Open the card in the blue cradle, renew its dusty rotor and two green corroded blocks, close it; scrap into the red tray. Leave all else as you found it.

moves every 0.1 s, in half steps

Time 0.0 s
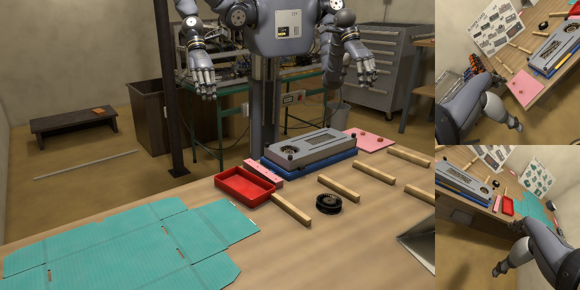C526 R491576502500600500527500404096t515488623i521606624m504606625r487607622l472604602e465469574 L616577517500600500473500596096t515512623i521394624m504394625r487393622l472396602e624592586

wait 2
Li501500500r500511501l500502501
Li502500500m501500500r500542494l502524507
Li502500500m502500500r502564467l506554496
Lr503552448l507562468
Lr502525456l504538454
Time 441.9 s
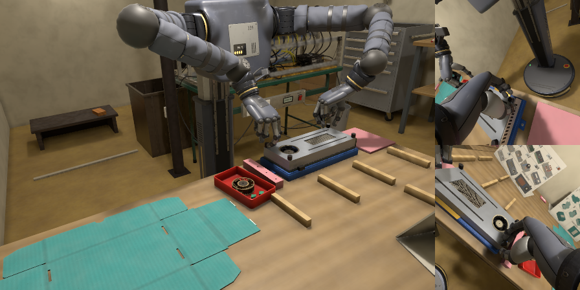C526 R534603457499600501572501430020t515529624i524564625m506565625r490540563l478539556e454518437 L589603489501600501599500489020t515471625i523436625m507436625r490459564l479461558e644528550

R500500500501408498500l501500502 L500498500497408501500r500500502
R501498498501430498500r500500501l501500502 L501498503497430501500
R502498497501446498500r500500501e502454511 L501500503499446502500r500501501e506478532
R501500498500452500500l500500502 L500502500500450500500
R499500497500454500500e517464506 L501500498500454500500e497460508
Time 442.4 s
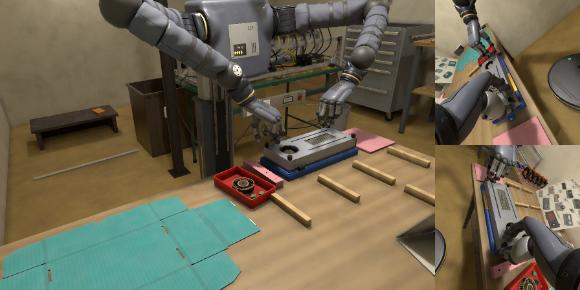C526 R534602457499600500599501485020t515529624i524564625m506565625r490540566l479539559e448506441 L589603489500600500587500549020t515471625i523436625m507436625r490459566l478461559e647522562

R498500499500460500500e505488503 L500500500500462500500
R500500500501466498500e500498500 L499500502500466500500
R500500500500470500500e506498499 L497500501500468500500e490458489
R501500498500470500500e499508497 L500500500500470500500
R502500501500468500500 L502500501500470500500
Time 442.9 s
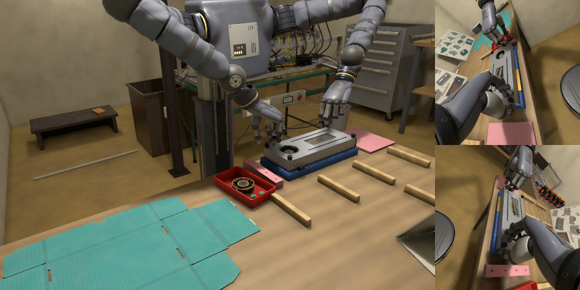C526 R534603457499600500598501521020t515529624i524564625m506565625r490540566l478539560e449505441 L589603489500600500564500577020t515471625i523436625m507436625r490460566l478461559e645512561

R501500503500468500500 L499500502502470501500e501502506
R499500502500462500500e469568492 L497498501502464501500
R497500501500448500500e472586492 L498500499501448498500
R498500499501434498500e496584491 L501500498499434497500
R500500500501424498500 L504500498498422499500
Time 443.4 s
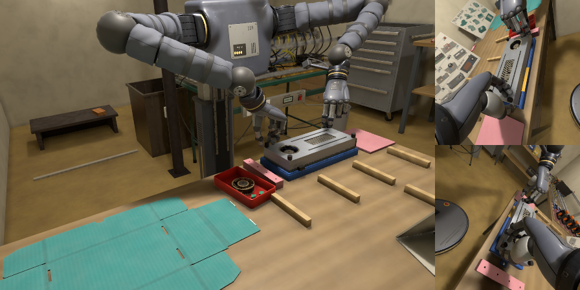C526 R534603457499600500580501560020t515529624i524564625m506565625r490540566l478539560e444523439 L589603490501600501527499596020t515471625i523436625m507436625r490460566l478461559e647521565

R502498501500410500500 L503500499499410502500
R502498501500398500500 L501498498499398502500e487542430
R500500500500394500500 L499500497500394500500
R499502497500394500500e593508488 L499500497501394498500e462534388
R498502499500394500500 L498502499501394498500e454534390
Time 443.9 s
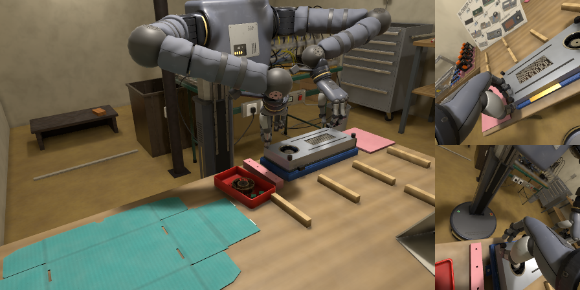C526 R534602457500600500510500599020t515529624i524564625m506565625r490540566l478539560e464530435 L589602489499600500447499585020t515471625i523436625m507436625r490460566l478461559e643533547

R500500500500394500500 L499502502501394498500e447524397
R500500500498394499500e587486505 L498502503503394499500e445488404
R500502500497404501500e574482507 L499502502503404499500e448458415
R498506499499432502500 L498504499502430497500e461462442
R498508499499460502500 L498506499501458498500e475478468
